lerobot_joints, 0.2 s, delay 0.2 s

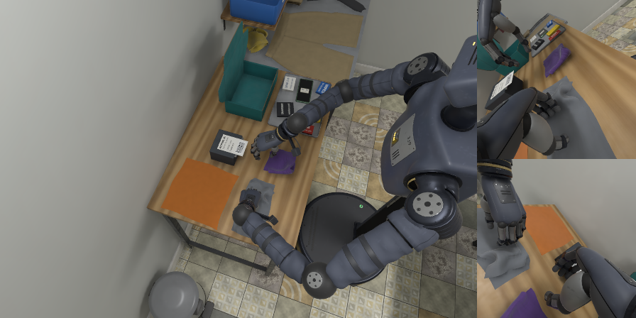R joints 34 22 -54 106 19 -78 38, 514 -31 117, -1 0 -100, 94 34 -1, 37, tips 15 21 124, 21 73 125, 4 73 125, -12 74 122, -28 76 109. L joints 51 39 -74 74 101 -57 -73, 514 156 30, 0 -1 -100, 3 100 -1, 42, tips 15 -18 124, 21 -75 125, 4 -75 125, -13 -76 121, -28 -77 109. Torso joints 808. Base. Camera 462 558 1217, 12 -44 -89, -97 -24 -1
{"right_j1.pos": 34.1, "right_j2.pos": 21.6, "right_j3.pos": -53.5, "right_j4.pos": 105.8, "right_j5.pos": 18.8, "right_j6.pos": -78.0, "right_j7.pos": 38.3, "right_grip.pos": 39, "right_thumb_x.pos": 15.0, "right_thumb_y.pos": 20.8, "right_thumb_z.pos": 124.0, "right_index_x.pos": 20.9, "right_index_y.pos": 73.5, "right_index_z.pos": 124.9, "right_middle_x.pos": 4.0, "right_middle_y.pos": 72.9, "right_middle_z.pos": 125.2, "right_ring_x.pos": -12.4, "right_ring_y.pos": 73.7, "right_ring_z.pos": 121.6, "right_little_x.pos": -27.9, "right_little_y.pos": 75.8, "right_little_z.pos": 109.4, "left_j1.pos": 51.2, "left_j2.pos": 38.8, "left_j3.pos": -74.3, "left_j4.pos": 74.4, "left_j5.pos": 101.0, "left_j6.pos": -56.7, "left_j7.pos": -73.0, "left_grip.pos": 43, "left_thumb_x.pos": 15.0, "left_thumb_y.pos": -18.5, "left_thumb_z.pos": 124.4, "left_index_x.pos": 21.0, "left_index_y.pos": -75.1, "left_index_z.pos": 125.0, "left_middle_x.pos": 4.2, "left_middle_y.pos": -75.2, "left_middle_z.pos": 125.2, "left_ring_x.pos": -12.5, "left_ring_y.pos": -75.5, "left_ring_z.pos": 121.4, "left_little_x.pos": -27.9, "left_little_y.pos": -77.1, "left_little_z.pos": 109.1, "t1.pos": 807.9, "forward.pos": 0.0, "left.pos": 0.0, "turn_left.pos": 0.0}

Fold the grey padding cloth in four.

{"right_j1.pos": 34.1, "right_j2.pos": 21.6, "right_j3.pos": -53.7, "right_j4.pos": 105.8, "right_j5.pos": 18.3, "right_j6.pos": -77.9, "right_j7.pos": 38.3, "right_grip.pos": 39, "right_thumb_x.pos": 14.9, "right_thumb_y.pos": 20.9, "right_thumb_z.pos": 124.0, "right_index_x.pos": 20.4, "right_index_y.pos": 74.2, "right_index_z.pos": 124.7, "right_middle_x.pos": 3.9, "right_middle_y.pos": 72.9, "right_middle_z.pos": 125.3, "right_ring_x.pos": -12.3, "right_ring_y.pos": 74.1, "right_ring_z.pos": 121.6, "right_little_x.pos": -27.9, "right_little_y.pos": 75.9, "right_little_z.pos": 109.4, "left_j1.pos": 50.6, "left_j2.pos": 37.2, "left_j3.pos": -74.1, "left_j4.pos": 71.5, "left_j5.pos": 101.5, "left_j6.pos": -57.6, "left_j7.pos": -76.6, "left_grip.pos": 44, "left_thumb_x.pos": 14.9, "left_thumb_y.pos": -18.9, "left_thumb_z.pos": 123.8, "left_index_x.pos": 20.8, "left_index_y.pos": -75.0, "left_index_z.pos": 125.3, "left_middle_x.pos": 4.2, "left_middle_y.pos": -75.2, "left_middle_z.pos": 125.2, "left_ring_x.pos": -12.1, "left_ring_y.pos": -74.8, "left_ring_z.pos": 121.3, "left_little_x.pos": -27.8, "left_little_y.pos": -77.3, "left_little_z.pos": 109.1, "t1.pos": 808.0, "forward.pos": 0.0, "left.pos": 0.0, "turn_left.pos": 0.0}
